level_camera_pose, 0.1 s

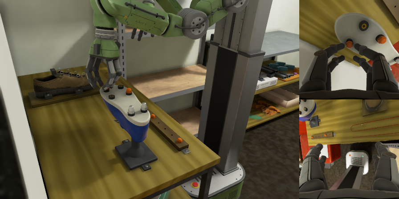R -29 270 1168, -18 87 -45, -44 34 83, 126, tips 18 -74 147, 18 74 147, -18 74 147, -18 -74 147. L -149 336 739, -8 98 -17, 91 1 -42, 23, tips 19 20 147, 18 -19 147, -18 -19 147, -18 19 147. Base. Camera 538, 1 47 88, 100 -2 0
R493567542482587455456534583126t500500500i500500500m500500500r500500500 L463584435492598483591501458023t500500500i500500500m500500500r500500500 B500500500

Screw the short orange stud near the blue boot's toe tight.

L465584434501598482600501507023
